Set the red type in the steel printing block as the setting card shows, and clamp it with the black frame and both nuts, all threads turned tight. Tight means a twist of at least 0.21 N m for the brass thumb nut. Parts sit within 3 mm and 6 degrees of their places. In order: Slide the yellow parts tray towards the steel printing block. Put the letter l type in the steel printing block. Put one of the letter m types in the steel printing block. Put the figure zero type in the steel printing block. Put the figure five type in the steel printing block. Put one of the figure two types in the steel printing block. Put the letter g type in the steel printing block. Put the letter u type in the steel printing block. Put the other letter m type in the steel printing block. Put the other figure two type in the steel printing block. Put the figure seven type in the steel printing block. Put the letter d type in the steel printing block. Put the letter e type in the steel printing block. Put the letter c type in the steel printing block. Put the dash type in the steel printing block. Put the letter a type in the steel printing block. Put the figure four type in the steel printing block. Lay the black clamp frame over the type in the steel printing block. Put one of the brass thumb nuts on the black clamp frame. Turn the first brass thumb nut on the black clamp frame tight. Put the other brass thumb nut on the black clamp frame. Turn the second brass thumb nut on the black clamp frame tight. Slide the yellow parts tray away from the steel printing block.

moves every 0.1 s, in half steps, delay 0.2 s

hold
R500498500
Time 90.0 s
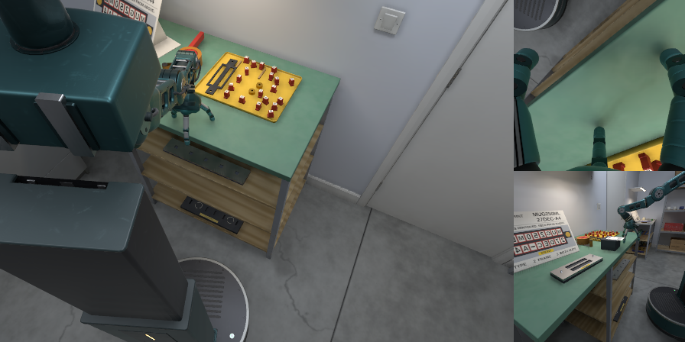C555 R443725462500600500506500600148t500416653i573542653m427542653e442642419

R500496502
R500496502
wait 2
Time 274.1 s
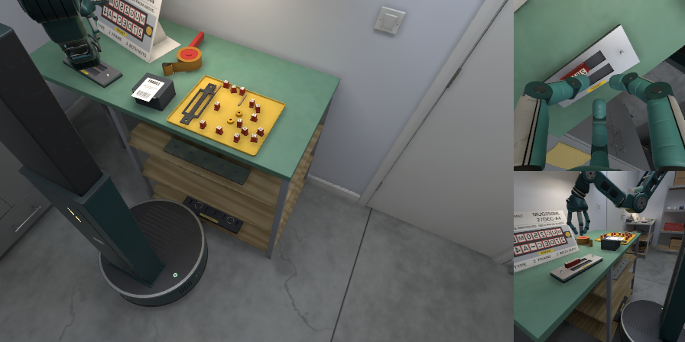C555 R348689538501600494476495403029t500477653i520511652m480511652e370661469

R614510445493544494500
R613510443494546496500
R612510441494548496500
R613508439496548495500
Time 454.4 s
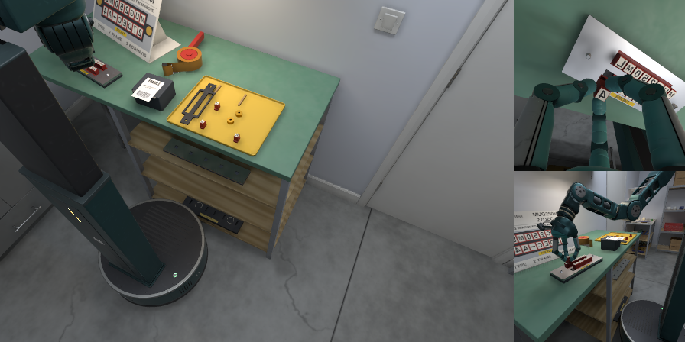C555 R309710549505600507582500443016t500487651i515509653m485509653e355667480

hold
hold
hold
R512506493501502502500
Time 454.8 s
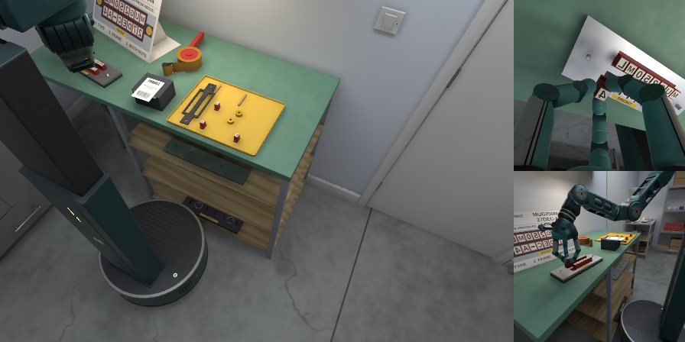C555 R310710549505600507582500443016t500487651i515509653m485509653e355667480

R522512484
R518520486
R507524495
R500528500498500501500
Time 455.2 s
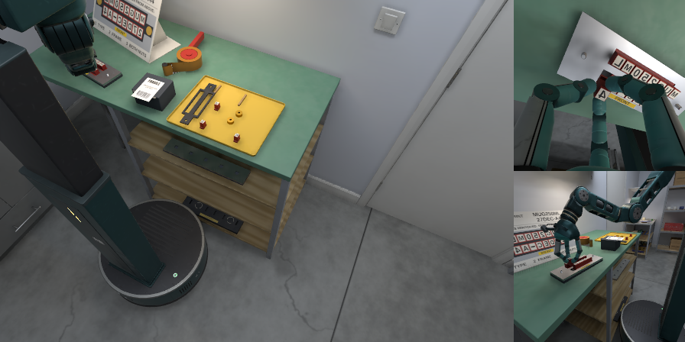C555 R313713547504600508582501442016t500487651i515509653m485509653e358671477

R498530501
R500524500
R502516499
R502508499
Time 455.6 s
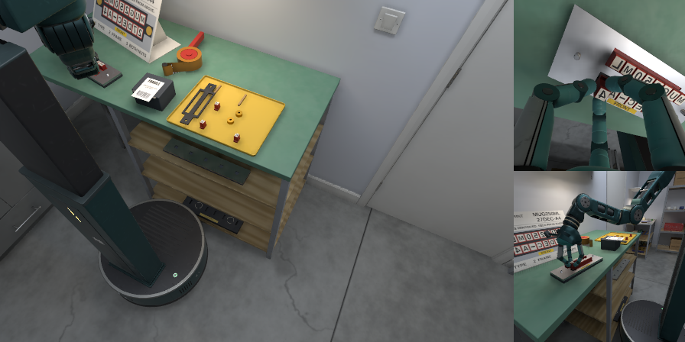C555 R313718547504600507582500442016t500487651i515509653m485509653e359672477

R499506498
hold
hold
hold
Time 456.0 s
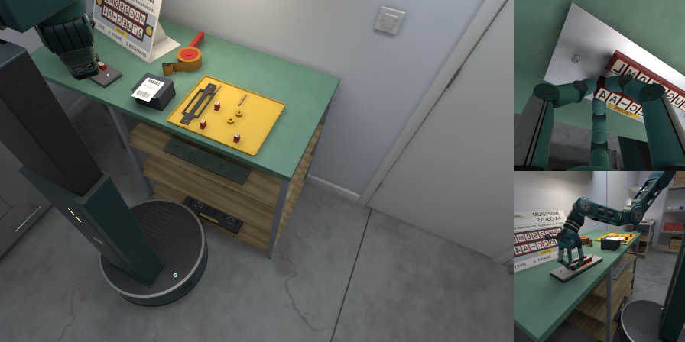C555 R313720547504600507582501442016t500487651i515509653m485509653e359672477

hold
hold
Rm506497497
Rt500497501i497498499m503498498
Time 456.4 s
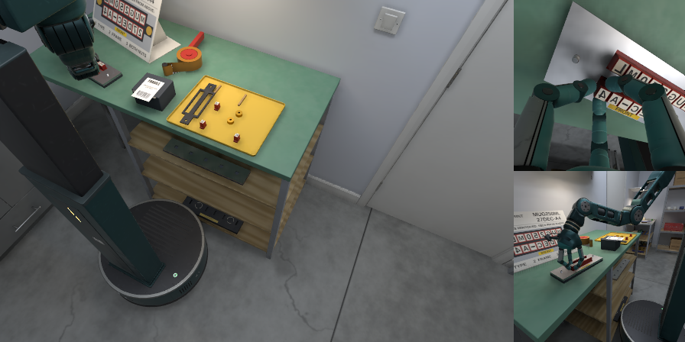C555 R313720547504600507582501442016t500487651i515509653m485509653e359672476

Rt500494501i501501499m499500499
Rt500493501i502501499m497501499
Ri502501500
Ri502501500
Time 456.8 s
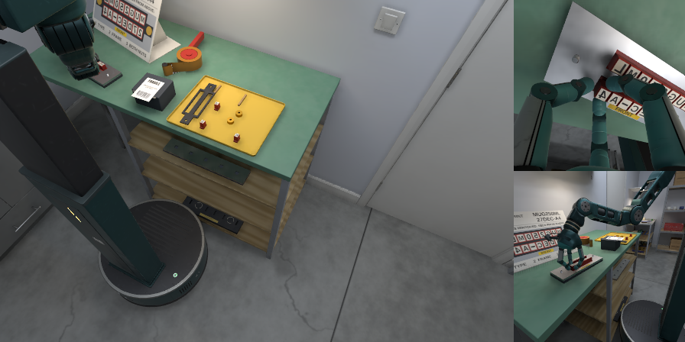C555 R313720547504600507582501442022t500481652i517510652m483510653e359672476

hold
hold
hold
hold
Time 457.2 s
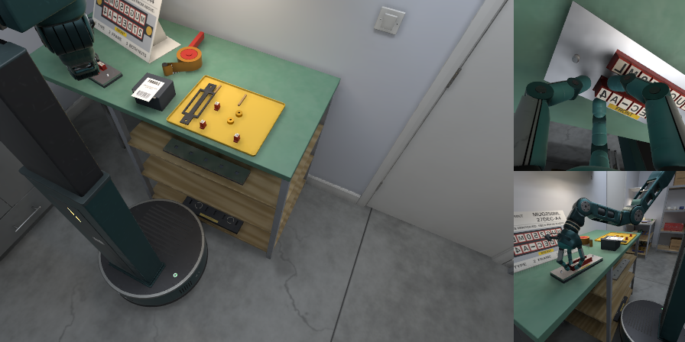C555 R313720547504600507582501442025t500479652i518510652m482510652e359672476

R500468500
R500436500
R500428500
R502440499
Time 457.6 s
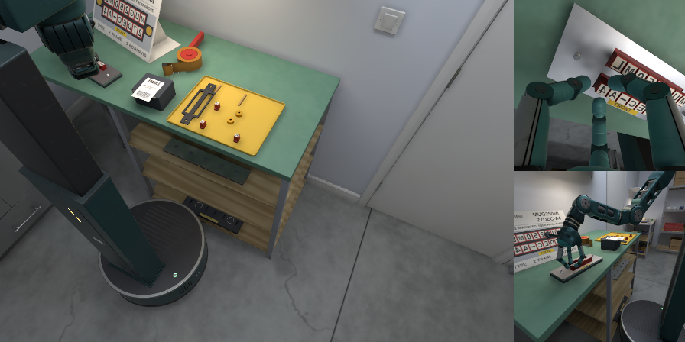C555 R313713547504600507582501442025t500479652i518511652m482510652e358671477

R500464500
R500488500
hold
hold
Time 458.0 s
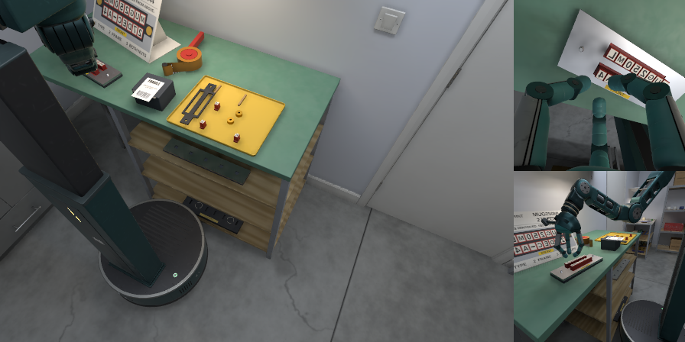C555 R313705547504600507582501442026t500479652i518511652m482510652e357669479

Rt500497501i502501501m497502501
Rt500482505i515509505m484509505
Rt500462506i535520505m465520505
Rt500448500i543525500m457525500
Rt500459496i539523495m461522495
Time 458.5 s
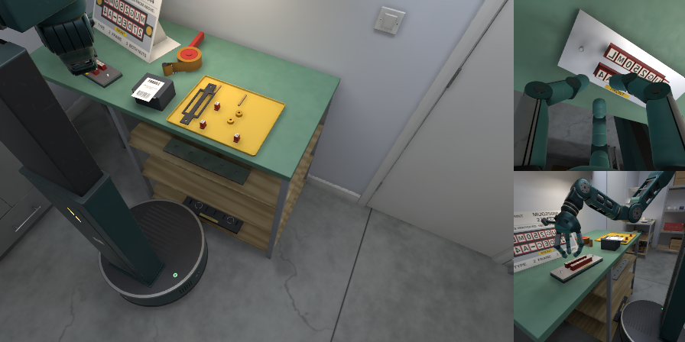C555 R313705547504600507582501442063t500459658i534520657m466520657e357669479

Rt500476495
Rt500488497
Rt500494498
hold
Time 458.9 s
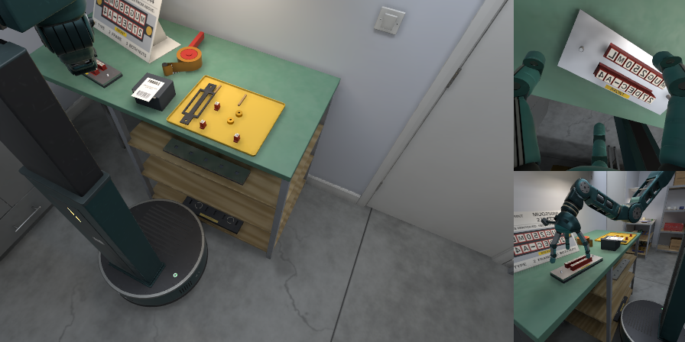C555 R313705547504600507582501442148t500416653i572542653m428541653e357669479

hold
R533494501512482486500t500508500i495497500m505497500
R569488503522464471500t500514500i490494500m510494500
R598484502530450457500t500512500i490494500m510494500
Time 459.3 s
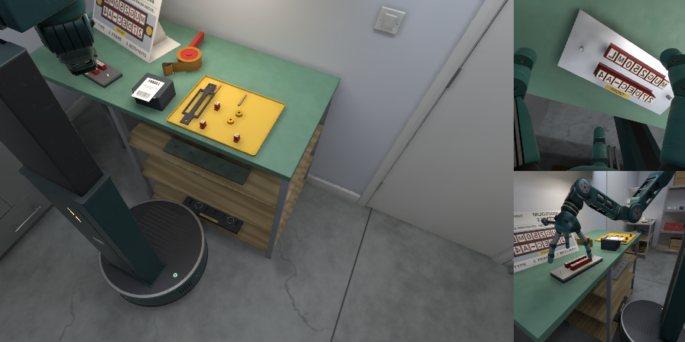C555 R313705547505600508583500444148t500414652i573542653m428542652e358670478

R617480500532438447500t500509500i491495500m509495500
R626478499530434444500t500506500i491495500m510494500
R627478498527436441500t500505500i490494500m510494500
R628478495524438440500t500505500i491495500m510494500
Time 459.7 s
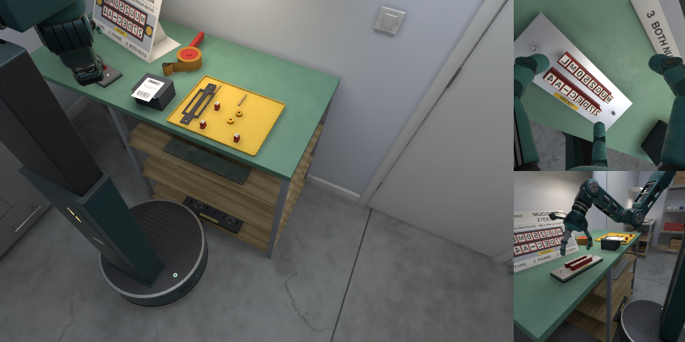C555 R337701548528588538596479479122t500430653i560535653m440534653e366679470

R627478492522440439500t500507500i490495500m510494500
R625478486517442438500t500508500i490494500m510494500
R621478483513444438500t500509500i490494500m510494500
R617480479508448438500t500509500i490494497m510494495
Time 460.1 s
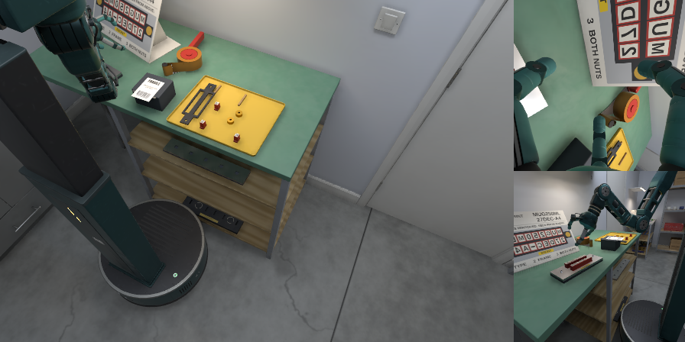C555 R368694547536560572573435518095t500439653i546527653m455526653e378687459

R614482476505452439500t500508500i490494491m510494490
R609484471498454440500t500508499i490494487m510494485
R605486466496456439500t500510496i490494487m510494488
R600490460492458440500t500512491i490494492m509495494
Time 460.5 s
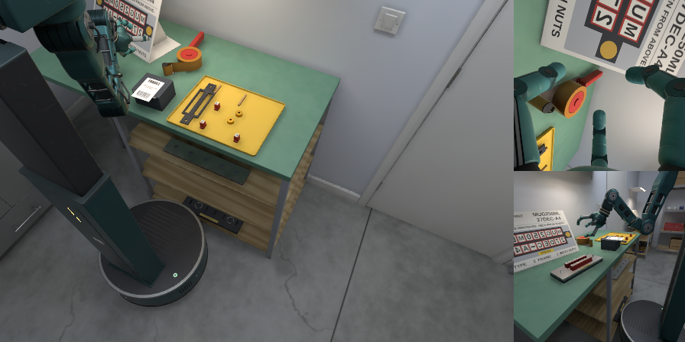C555 R390690543529543586533412533069t500449653i534520647m467519645e386691448

R596492455486460441500t500511489i491495497m509495498
R592496450478460444500t500512488i495497499m505497500
R588502445472460445500t500510493i496497500m504498500
R583508441467460447500t500508496
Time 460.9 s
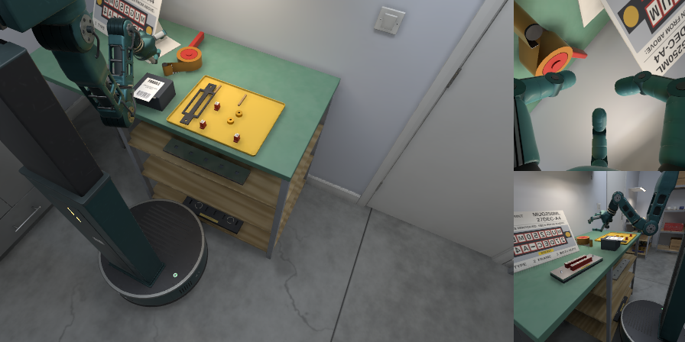C555 R411687534517540590480412543041t500464642i522513637m478512636e391693441

R579514436461462449500t500506499
R574520434454460452500t500505500
R571528431447458457500t500501500
R566538431439454463500t500503500
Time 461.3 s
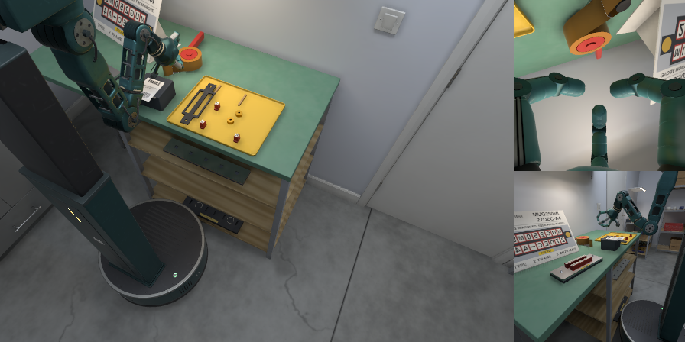C555 R428690520508559581436441549030t500475636i519511637m481511636e394693440

R559546434431450466500
R548554440428446474500
R538560447426444479500
R528560458428440485500
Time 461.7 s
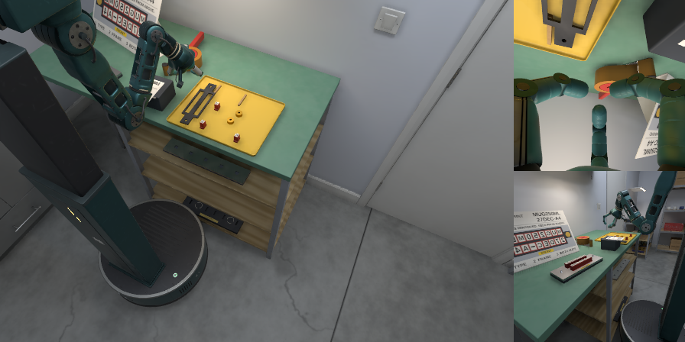C555 R442702502502591541406487532028t500478636i519511637m481511636e398692443

R519556468433442490500
R509550481452458494500
R502544490472474497500
R500526496
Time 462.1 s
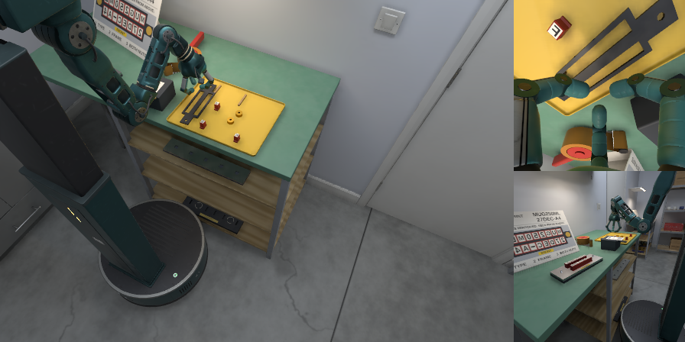C555 R447713494502600498400502497027t500478636i519511637m481511636e399691446

hold
R500500500502500499500
hold
R500504500
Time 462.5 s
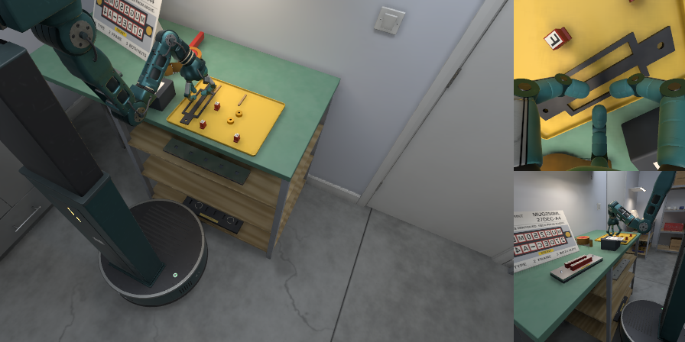C555 R447717493504599491401503489027t500478636i519511637m481511636e398691445

R500524500498500501500
R500544500
R497544499
R497532499
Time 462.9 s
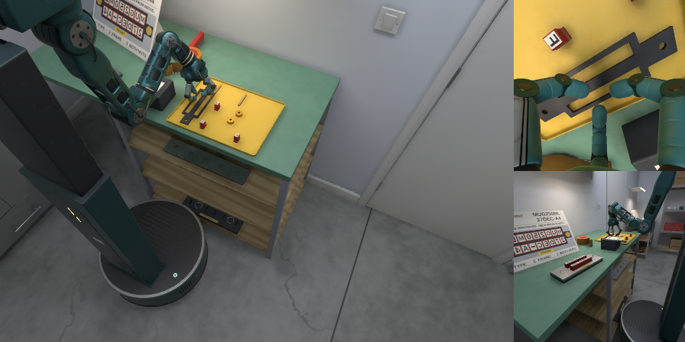C555 R447721493503599490401502489027t500478636i519511637m481511636e398692444

R500522500
R500518500
R500512500
R500504500
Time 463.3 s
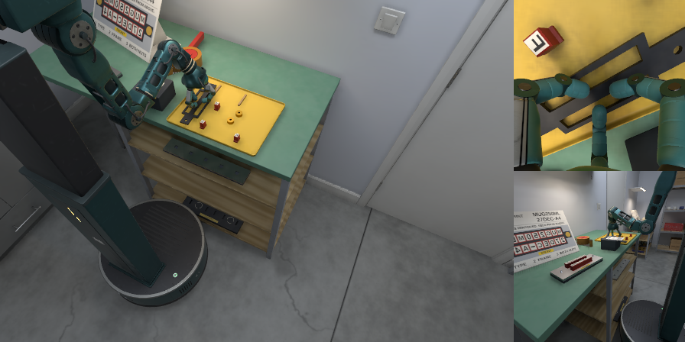C555 R447728493503599490401502489027t500478636i519511637m481511636e397692442

hold
hold
Rt500504501i495497500m504498501
hold
Rt500504500m504498500
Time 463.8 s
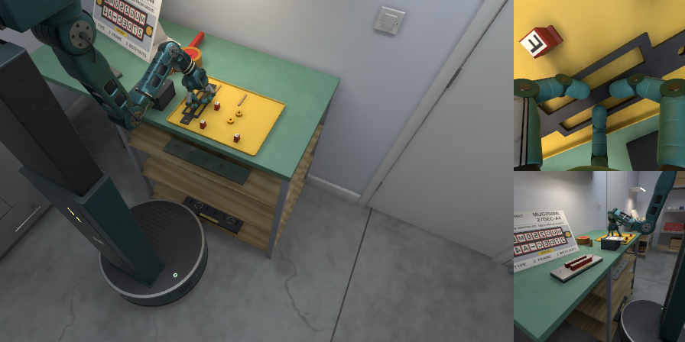C555 R447728493504599490401503489022t500481637i517510636m483510637e396692442

Rt500500499i500500499m501499499
Rt500502498i498499498m504497497
Rt500505497i494497496m507496495
Rt500506496i493496495m509494494
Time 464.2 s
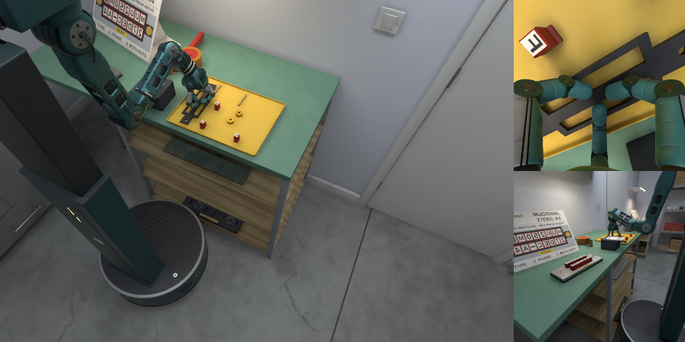C555 R447728493504599490401502489020t500482636i515508635m484509637e396692442

hold
Rt500507496i497498498m510494493
Ri498499500
hold
